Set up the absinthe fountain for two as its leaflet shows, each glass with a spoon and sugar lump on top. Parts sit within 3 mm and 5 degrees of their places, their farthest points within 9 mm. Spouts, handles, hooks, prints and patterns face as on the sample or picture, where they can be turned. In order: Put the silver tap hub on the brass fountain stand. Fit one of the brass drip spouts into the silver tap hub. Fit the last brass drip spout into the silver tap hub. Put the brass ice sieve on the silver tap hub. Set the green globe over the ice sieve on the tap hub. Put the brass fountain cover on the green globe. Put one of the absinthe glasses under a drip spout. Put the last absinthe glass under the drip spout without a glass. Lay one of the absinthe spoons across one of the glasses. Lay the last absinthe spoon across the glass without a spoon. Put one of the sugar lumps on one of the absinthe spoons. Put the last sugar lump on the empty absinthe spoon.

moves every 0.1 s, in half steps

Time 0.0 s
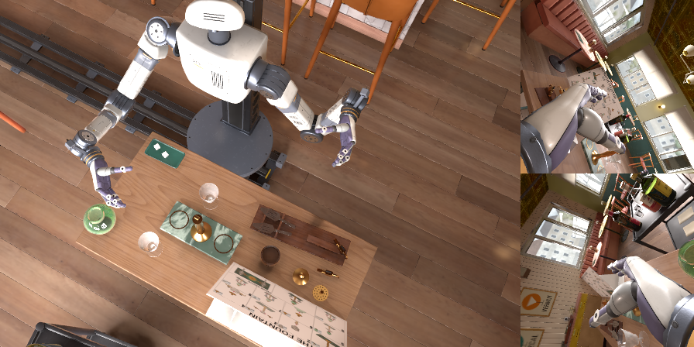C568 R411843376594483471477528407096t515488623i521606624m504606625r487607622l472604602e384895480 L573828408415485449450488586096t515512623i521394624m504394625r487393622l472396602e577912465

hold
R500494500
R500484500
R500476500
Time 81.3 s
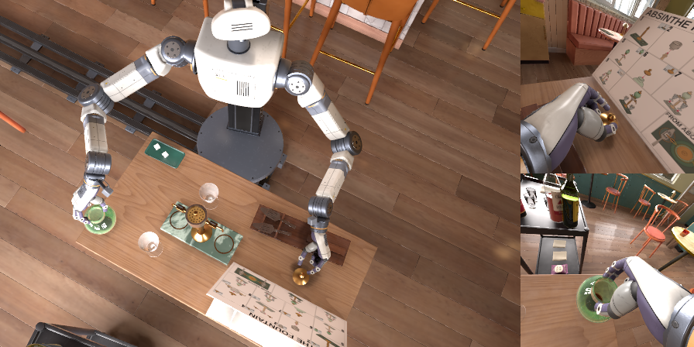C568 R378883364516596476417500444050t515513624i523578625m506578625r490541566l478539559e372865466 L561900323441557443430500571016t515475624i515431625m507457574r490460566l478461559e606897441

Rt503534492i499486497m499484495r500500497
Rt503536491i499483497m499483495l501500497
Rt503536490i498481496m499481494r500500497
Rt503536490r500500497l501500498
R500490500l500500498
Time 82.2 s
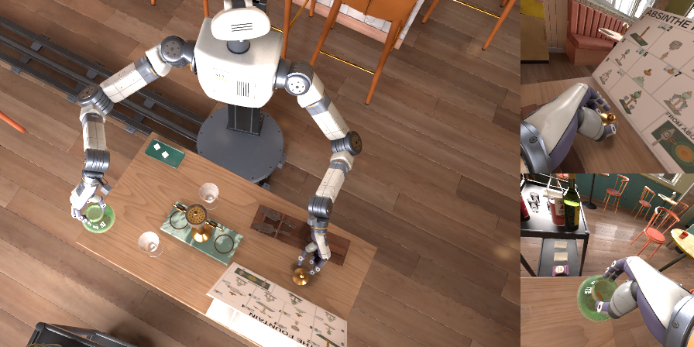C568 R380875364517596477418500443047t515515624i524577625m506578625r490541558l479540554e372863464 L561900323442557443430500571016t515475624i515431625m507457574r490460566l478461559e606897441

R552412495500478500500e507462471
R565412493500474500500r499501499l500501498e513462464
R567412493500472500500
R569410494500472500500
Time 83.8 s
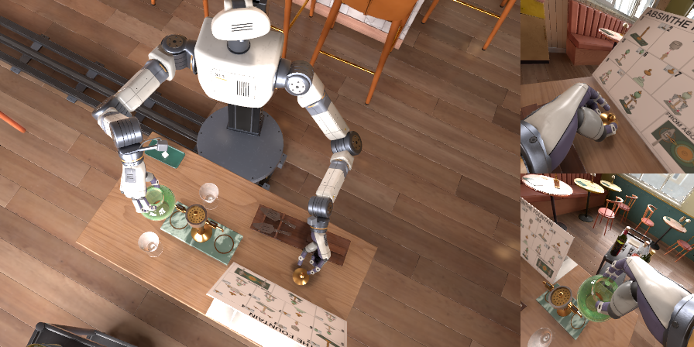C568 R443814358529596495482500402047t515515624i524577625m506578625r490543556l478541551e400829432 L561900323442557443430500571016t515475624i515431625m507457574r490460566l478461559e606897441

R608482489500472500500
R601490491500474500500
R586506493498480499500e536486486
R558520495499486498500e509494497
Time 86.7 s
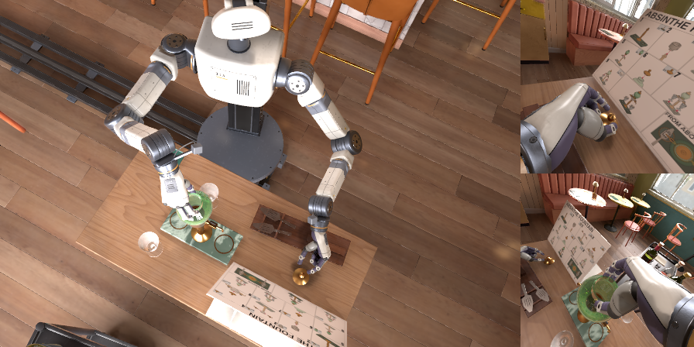C568 R468824358530596500507498400047t517516624i524577625m506578624r490543556l478541551e408833427 L561899323441557442430500571016t515475624i515431625m507457574r490460566l478461559e606897441

Rt501528494i499486498m500486497
R502530494t500510499i500495500m500495500
R502524494506502502500t500499500i500501500m500501500
R502518494t499497500i499503500m499503500
R502510494506502502500t499495500i499505500m499504501
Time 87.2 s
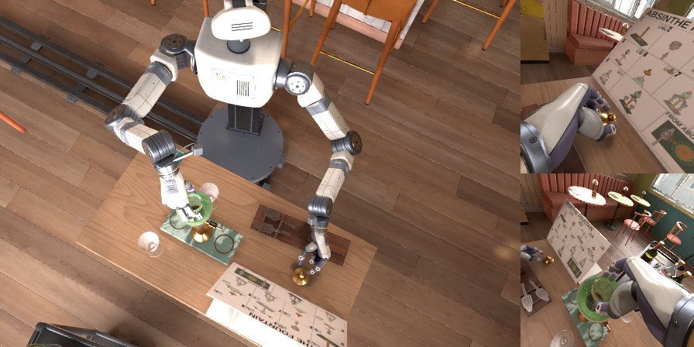C568 R467824357529596501507499400051t517514624i524579625m507580624r490543556l478541551e408833427 L561900323441557442430500571016t515475624i515431625m507457574r490460566l478461559e606897441

R501502498504502501500t499489500i499510500m499510501r500500503l500500503
R502496501t498490500i500507500m500510501r500499504l500499503
R500490500500502500500t499495500m500507501r500498507l501498506
R500486500t499501500m501499500r500499504l500499503
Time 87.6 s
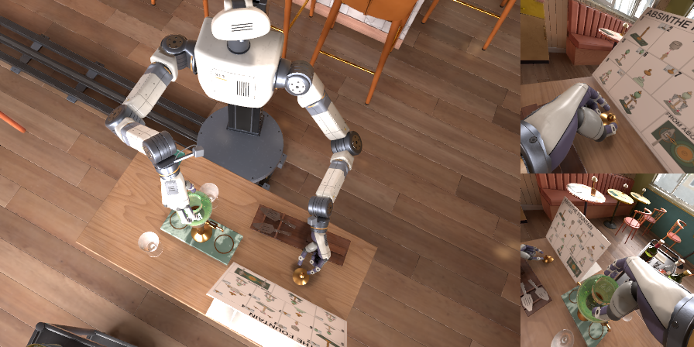C568 R468824357528596502505500400072t516503624i524588625m506592625r490541560l478540554e409832426 L561900323441557443430500571016t515475624i515431625m507457574r490460566l478461559e606897441

R500490500502502501500r500501503
Rm500496500r500500502l500500502
Rt500501500r500500502
Rt500501500m500499500
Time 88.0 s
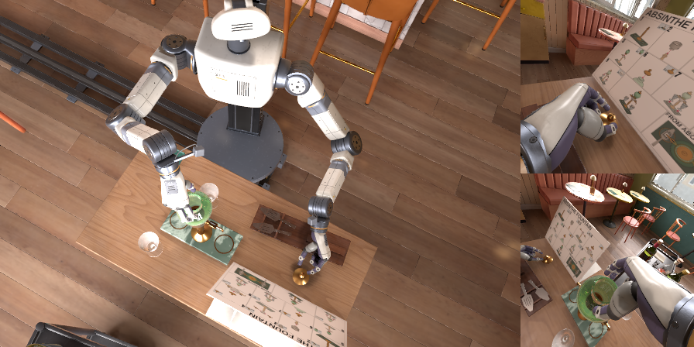C568 R468823357528596502504501400067t515505624i524588625m506587625r490541564l478540558e410831426 L561900323442557443430500571016t515475624i515431625m507457574r490460566l478461559e606897441

Rr500499501l501500501
R494494500r500499501l501500501 L499504496
R484484499 L501512490
R468472496499502498500r500500501l500500501 L499522483
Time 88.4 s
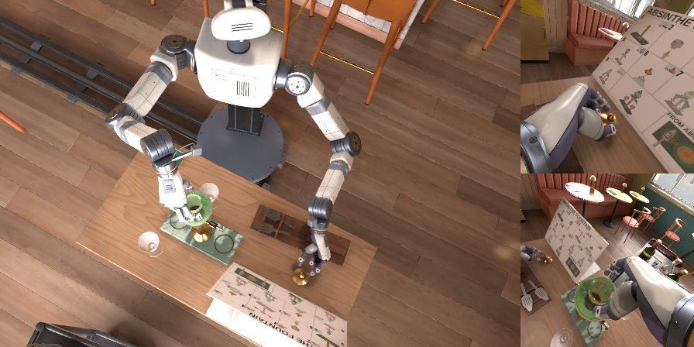C568 R466821357528596502504501400067t515506624i524588625m506587625r490540565l479539559e410830427 L561901322441557443430499571016t515475624i515431625m507457574r490460566l478461559e605897440

R449466495 L496530478
R435482493498508493500 L494528479
R424512489497516489500 L493522488501498498500
R426550488495522484500e434554530 L495512494t500495500i500505500
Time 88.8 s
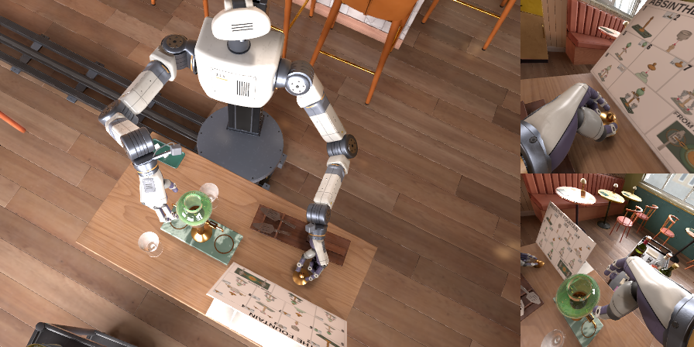C568 R452819355534594498496499400067t515506624i524588625m506587625r490541566l479539559e404830429 L560906318442558442429500571016t515475624i515431625m507457574r490460566l478461559e602899438

R435580486495526482500e436576533 L495508496
R445596489495528482500e441588536 L497504497t500495500i500505500e497504497
R449598489495528482500 Lt500496500i500505500e500496500
R449596489493528481500 Lt500496500i500505500
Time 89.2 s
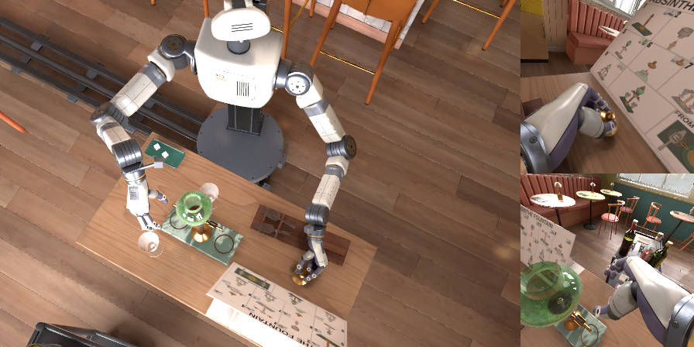C568 R441838352545588486477497403067t515506624i524588625m506587625r490541566l479539559e392846437 L560907318442558442429500571008t515470625i515437626m507457574r490460566l478461559e601899438

R449596489493526481500 Lt500496500i501506500
R449598489493526481500t500494500i500506500m500506500 L500502500t501497499i501504499
R452598487495528482500 Lt501492498i502509497m500500498r500499498l501499498
R451600489495528482500 Lt501487496i502513495m500500497r500500497
